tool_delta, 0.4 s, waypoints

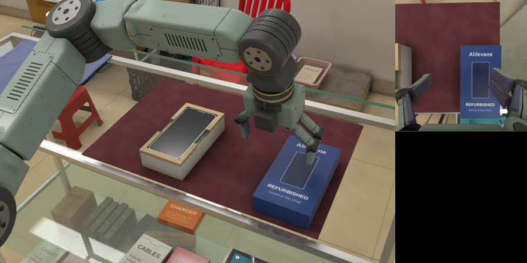R 113 518 605, 13 96 25, 87 1 -50, 114. Camera 1498, -4 62 78, 100 6 0

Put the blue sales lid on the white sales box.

R503546501500508500500
